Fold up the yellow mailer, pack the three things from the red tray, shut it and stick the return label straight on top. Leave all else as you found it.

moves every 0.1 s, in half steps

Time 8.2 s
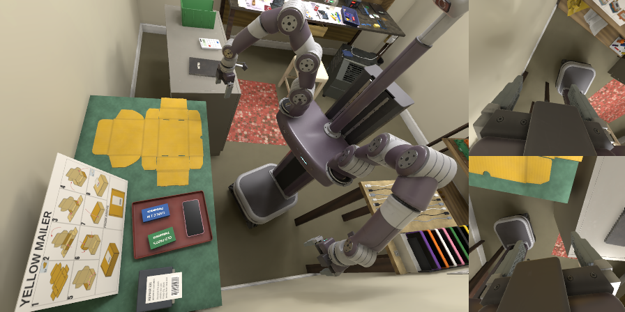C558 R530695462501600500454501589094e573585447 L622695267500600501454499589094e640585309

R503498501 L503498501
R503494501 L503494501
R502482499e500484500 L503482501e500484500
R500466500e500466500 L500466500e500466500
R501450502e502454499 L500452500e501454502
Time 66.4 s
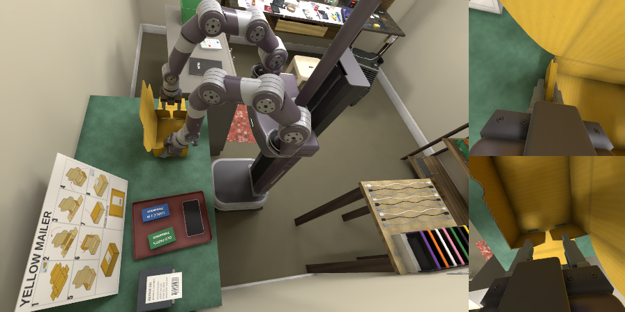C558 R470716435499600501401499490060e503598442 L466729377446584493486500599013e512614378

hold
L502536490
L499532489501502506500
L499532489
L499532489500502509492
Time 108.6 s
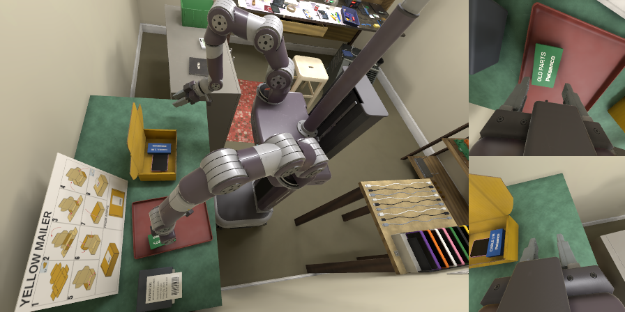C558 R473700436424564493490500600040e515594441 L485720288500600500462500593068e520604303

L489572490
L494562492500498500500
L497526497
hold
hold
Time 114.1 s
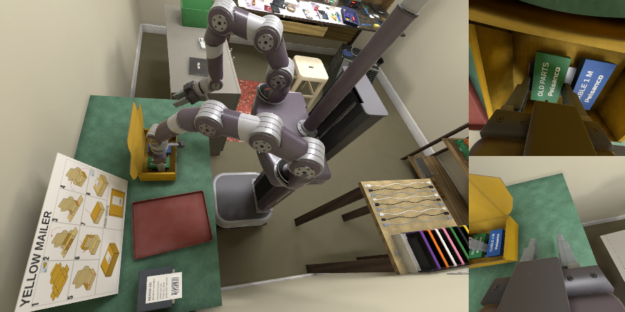C558 R473700436424564493490500600040e515594441 L467729366500600500490500599066e513621353

hold
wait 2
R477490484495476502500 L506458499
R454482471492450506500 L510418498501500502500
R446478470491436509500 L512402492502500504500
R451478470491434509500 L514410483502500508500
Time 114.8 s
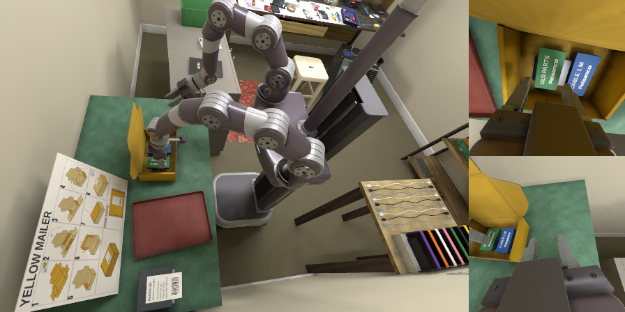C558 R465698432427560468462504593040e515594448 L468716365498600500490499599066e516608352

R451478470491436509500 L509430472505500526500
R450476468491436509500e490514518 L506448460509502544500e532412470
R453476469490436507500e473540519 L506460451511504552500e534430464
R455478470490434507500e465552514 L504462447508504556500e536454464
R456480472491436509500 L504462446503504560500
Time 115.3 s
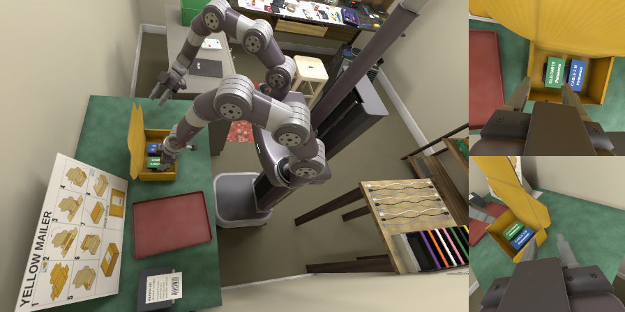C558 R453693424451552430421507561040e509602454 L470704356467594507493490599066e525588345

R456478472491436509500 L504460446500504562500
R462480475493442508500 L505462449497502556500
R466484478492448506500 L505466454497500552500
R475486483494462505500 L498470457498510543496
R491492489495478504500 L487478453502532528500
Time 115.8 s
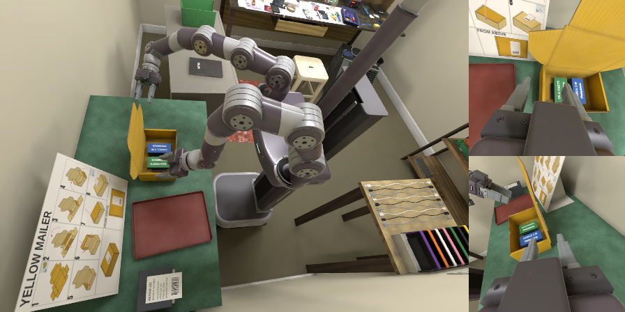C558 R441688419493544410401504510040e502628452 L470694343424564509504490599062e528589336

L479484450504550518495
R502496495 L479486448506556513500
L480486447505558511496
R502496499500500500500 L480488447503558512500
L479488450503558512496
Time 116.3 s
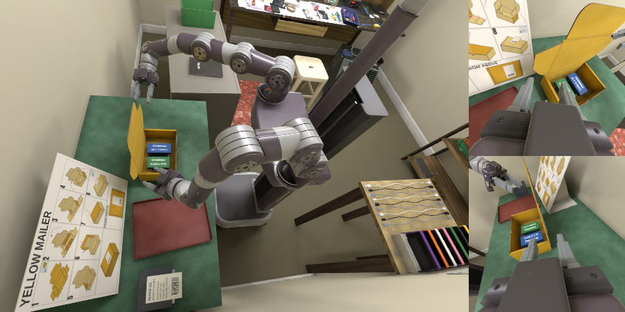C558 R441688418496543410400503506040e502632451 L465690331429554544546489588053e527594310

L476490458502556510500
L474490472502556510496
L467492491504556509500
L460494505505558511495
L455496516503556512500
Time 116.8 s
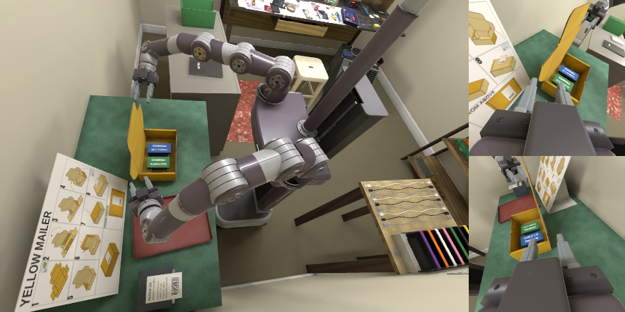C558 R441688418496543410400503506040e502632451 L455688325459545579587493548040e521610299

L463496519502546510500
L480496514502526505500
hold
hold
hold
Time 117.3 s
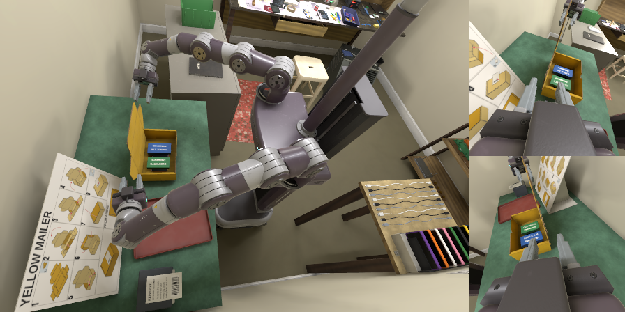C558 R441688418496543410400503506040e502632451 L450688327476543587596497528040e516624300

hold
hold
R507498497499500503500 L502498504499500503500
R511498491500502504497 L501500511497500503497
R510508469 L495510533
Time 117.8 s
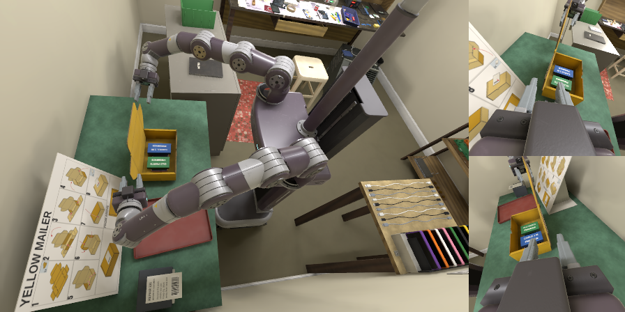C558 R442688417495542410400502507039e502629451 L450688328475543587596498528037e516623300

R504520447501500502493 L489522553501500502495
R505524445 L492524554
R509518456500500500468 L499518542500500500468
R509508476 L504508523
L505502511
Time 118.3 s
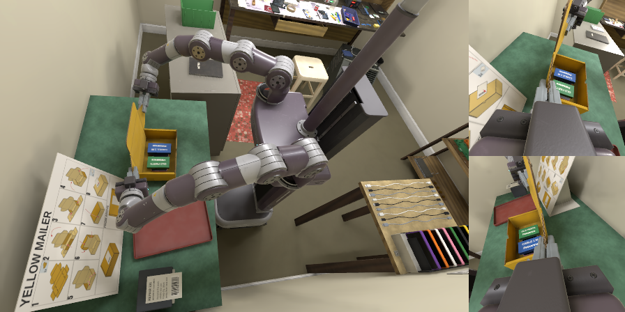C558 R443692407494542410400501507006e500627446 L448692338475543587596499528006e514625306

hold
R504502489499502498500 L502502510500496500500
R510502489500520500500 L507500515500478500500
R516502486500540500500 L513500518500460500500
R522502486502550499500 L518500520500450500500
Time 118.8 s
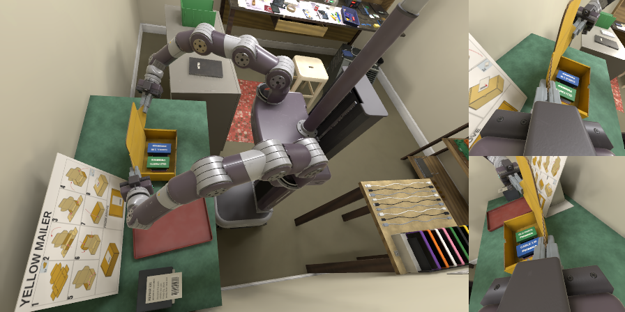C558 R444692407480542411403501522006e502618447 L449692339462542582590499543006e516616306

R524502485502552499500 L519500522498448501500
R519502485502552499500 L516500521497450499500
R517500484502550499500 L514500522497450499500
R516500482502550499500 L513500523499450498500
R516502482500550500500 L512500521500450500500
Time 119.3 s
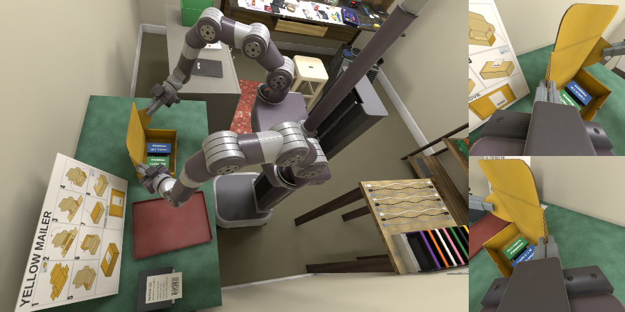C558 R448692405440543432425500566006e507603440 L453692342427543553558500581006e521603317

R515502480500548500500 L510500522500452500500
R515502480500550500500 L510500522498452501500
R514502478498550501500 L508502523498450501500
R512504479498548501500 L507502521501450502500
R512504479498548501500 L507504521503450501500
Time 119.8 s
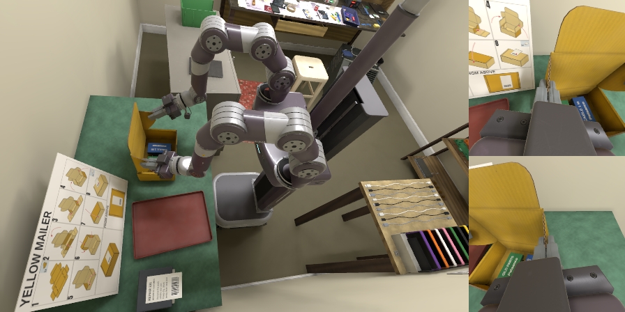C558 R451693402415541468465499594006e509600421 L455693346410542512514501599006e523601338

R515508480495548502500 L511506519502452505500
R526516484492538517500 L524514518502464519500
R540528491491524533500 L536526516501476535500
R548548495491508544500 L548546513498490545500
R548558500493498543500 L549556511498502545518
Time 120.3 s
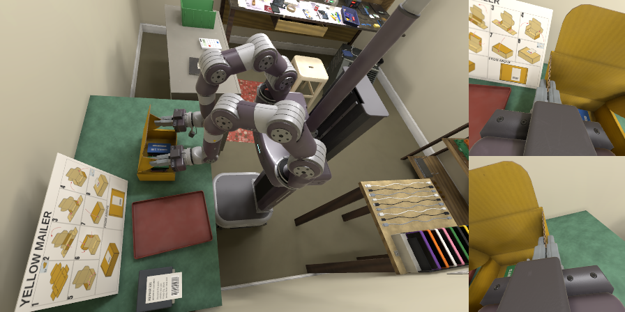C558 R459698400402519495495501600006e511618401 L462698349403520484483499599006e525618357

R533546500497494528500 L534544507497506528500
R513520500e496546500 L512518503
R504502498 L503500501501502502500
L507496501
L530496504500502491500
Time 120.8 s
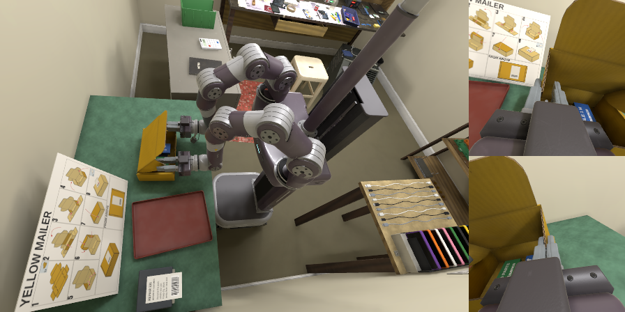C558 R463703400401507492492502600006e511631401 L467703350401508486486498599024e526630358

R502500499498500501500 L556494507499504483500
L570494510500504480500
R502498499 L566494509500504480500
L540496506500502487500
L516498501
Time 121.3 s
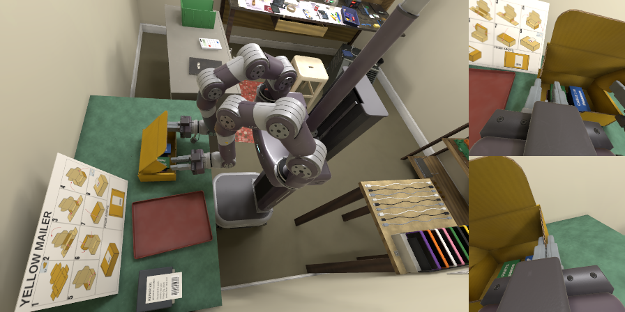C558 R463703400401507492492502600006e511632400 L480702352403522489489500599024e530621362

hold
hold
L501458506477504504493
L498418514454506506487
L498400519443508506500
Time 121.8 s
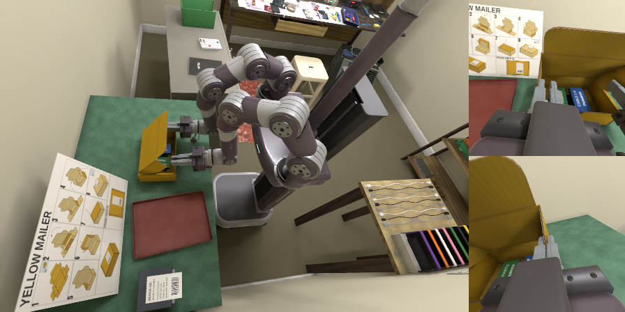C558 R463703400401507492492502600006e511632400 L481695353403520488491515598011e532615364

L498400521442508507496
L498400519442508509500
L496400520442508509495
L489408520446508507500
L479422525453506508500
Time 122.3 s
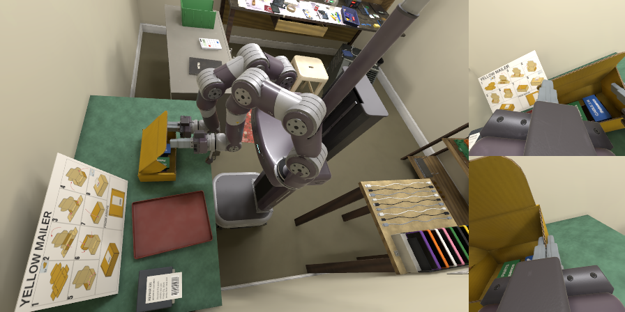C558 R463703400401507492492502600006e511632400 L480672358401510489496558582000e537596365

L453456532472504506500e492478502
L437492535490502502500e478508506
L466524527e481528515
L509544516500500500500
L529548511
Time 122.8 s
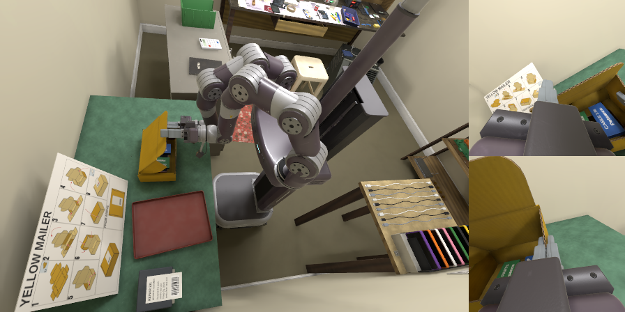C558 R463703400401507492492502600006e511632400 L471669366401505490496571570000e535598368

L527548507499500498510
L515552504493502490507
L504550500486502484500
L501536497485502481505
L500522496485504482506
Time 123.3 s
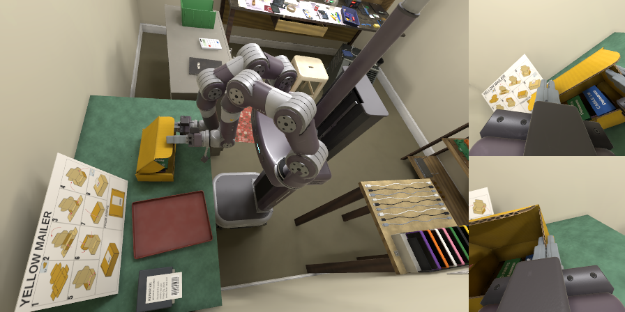C558 R463704400401507492492502600006e511632400 L475680366401513490503577564006e535604372

L500514496485504482500
L499514494485502482503
L497516493483504482500
L494516492483504482500
L499500494489502485500
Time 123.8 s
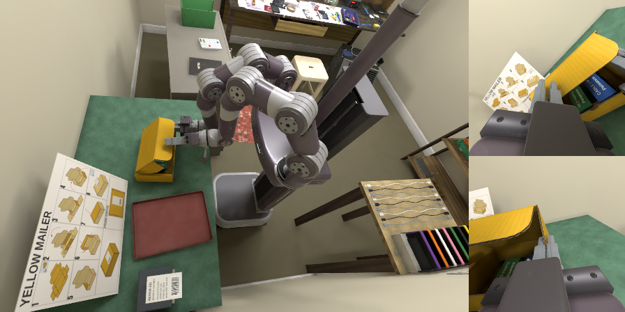C558 R463704400401507492492502600006e511632400 L473683366404526490517584552011e534600369

R502496499500500500518 L505478496
L503458497
R506498499 L497450497
R529498500503500492500 L497466497
R553496500503498483500
